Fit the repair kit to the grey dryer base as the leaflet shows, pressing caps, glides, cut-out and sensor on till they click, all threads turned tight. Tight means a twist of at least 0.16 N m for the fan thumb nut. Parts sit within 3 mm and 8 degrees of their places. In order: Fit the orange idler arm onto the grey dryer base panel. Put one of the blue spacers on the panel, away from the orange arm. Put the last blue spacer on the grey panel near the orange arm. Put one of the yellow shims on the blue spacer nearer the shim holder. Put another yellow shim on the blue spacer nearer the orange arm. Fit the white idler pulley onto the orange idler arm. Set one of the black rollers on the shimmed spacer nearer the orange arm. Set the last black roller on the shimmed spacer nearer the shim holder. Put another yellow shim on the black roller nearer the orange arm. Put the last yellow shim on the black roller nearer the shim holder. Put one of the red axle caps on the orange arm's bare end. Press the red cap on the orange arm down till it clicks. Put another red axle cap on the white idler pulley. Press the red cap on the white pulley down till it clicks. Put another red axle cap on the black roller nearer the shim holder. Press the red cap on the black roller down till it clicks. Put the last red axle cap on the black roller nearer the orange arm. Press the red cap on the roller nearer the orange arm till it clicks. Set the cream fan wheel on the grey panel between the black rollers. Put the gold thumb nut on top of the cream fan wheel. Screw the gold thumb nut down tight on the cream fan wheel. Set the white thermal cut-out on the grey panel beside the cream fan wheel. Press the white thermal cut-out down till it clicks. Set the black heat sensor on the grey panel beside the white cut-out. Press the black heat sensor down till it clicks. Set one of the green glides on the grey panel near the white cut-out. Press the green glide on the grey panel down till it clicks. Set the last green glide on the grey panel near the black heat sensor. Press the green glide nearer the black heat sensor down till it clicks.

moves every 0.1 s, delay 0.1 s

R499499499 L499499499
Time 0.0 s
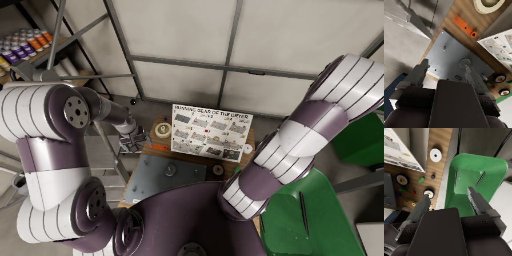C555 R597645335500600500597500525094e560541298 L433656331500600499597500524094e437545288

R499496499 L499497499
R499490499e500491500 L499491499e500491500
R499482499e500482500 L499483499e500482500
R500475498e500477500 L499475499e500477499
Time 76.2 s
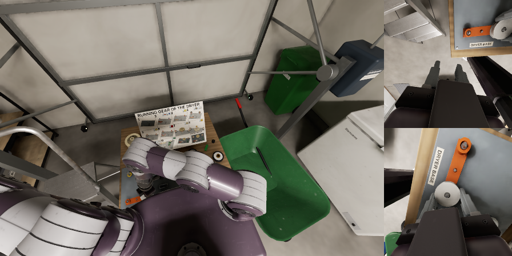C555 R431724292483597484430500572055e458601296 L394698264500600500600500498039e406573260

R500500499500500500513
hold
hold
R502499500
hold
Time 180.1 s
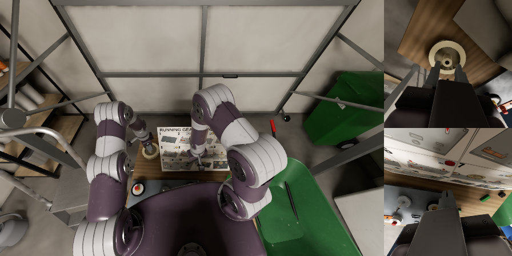C555 R501694329500600500593500537002e509568316 L428709359500600499548500412041e432591325

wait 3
L500499499
hold
L500499499
hold
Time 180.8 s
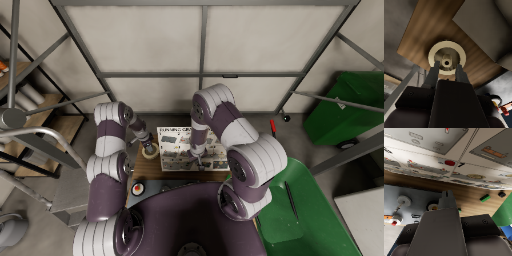C555 R501694329500600500593500537002e509568316 L428710359500600500547500412041e431591326

hold
L499507500
L498516500500500501500
L498521499
L499519499
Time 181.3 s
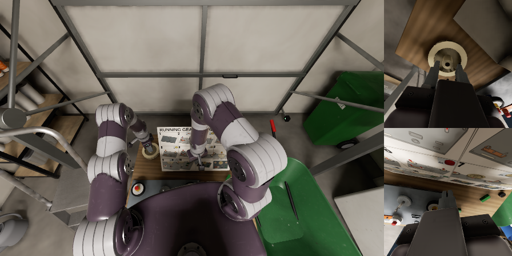C555 R501694329500600500593500537002e508568316 L427713359500600500547500412041e431594327

L500511499
hold
L501499499
L500499499500500500460
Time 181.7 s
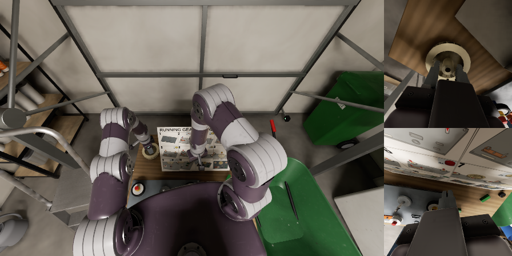C555 R501694329500600500593500537002e509568316 L427718359499600500547500412041e431599327

L500499499
hold
hold
hold
hold
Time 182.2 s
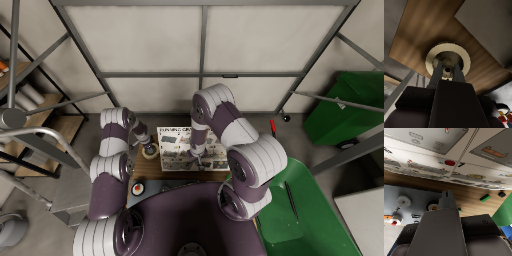C555 R501694329500600500593500537002e509568316 L427718359499600500548500412027e431599327

R509498500500499500500 L500491499
R519496501500498500506 L501482496500501500500
R534493502500497500500 L502472485500504501500
R546491503500496500504e536493500 L503469470499506502500
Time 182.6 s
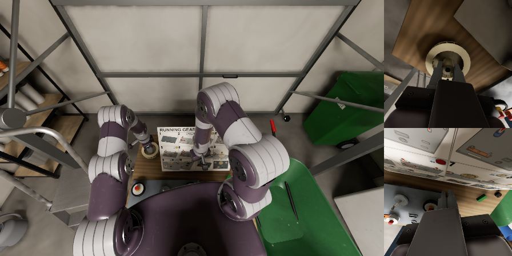C555 R506693330500600500592500538006e512568316 L427714358499600500546500411027e431596327

R554490503500495500500e543492497 L504474457499506502500
R554490503501495500500 L505485450498505502500
R548491503501495499500 L505492454
R540493503500495499500 L505495461499500502500
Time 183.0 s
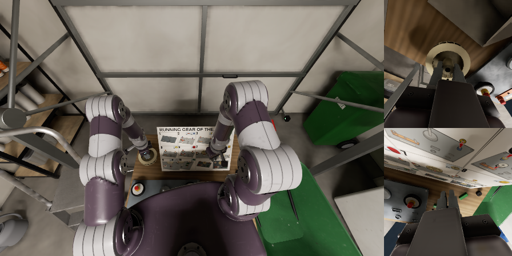C555 R527689332499600501590501544008e527564315 L428705341497600499539501408027e432581323

R535494504500495499505 L505495466
R536494506500494499500 L511493467499498501500
R540493508500493499500 L517492463500496500500
R543493511500493499504 L522490461500495500500
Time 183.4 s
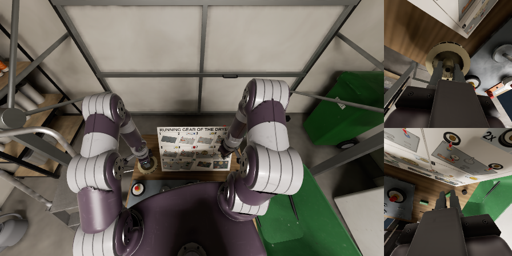C555 R542687334499600500586501552013e539562314 L432702328495600498541501409027e435577318

R546494517501492499500 L528487458500495499500
R546496526500490499503 L532484458500495499500
R541498536500488499500 L533483459500496498500
R534500543500487499504 L533483459500498497500
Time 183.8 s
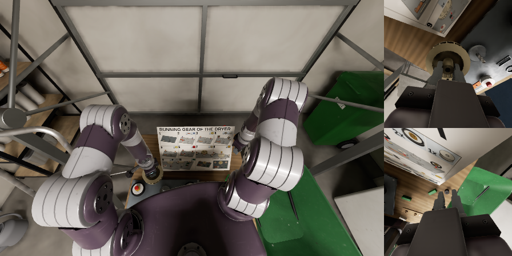C555 R562685345498600500577501564020e551564317 L445695310496600500548502412027e445569300

R525503549501486499500 L531485458
R516505553501485499503 L527490460500501497500
R506507554501484499500 L519501471
R496509553501483499503 L510510484
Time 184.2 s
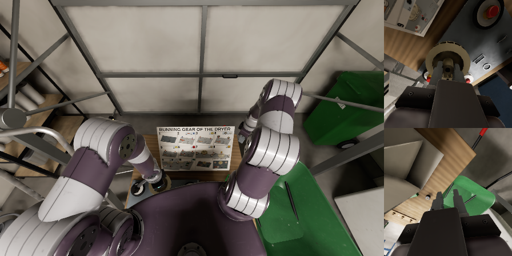C555 R569687363498600500564501577027e555571325 L455691297499600501547502412027e451565287

R483512550501482499500 L503511493
R470514542501482499503 L500507498
R458514530501482499500 L499503499
R450513518501482500503 L499501498
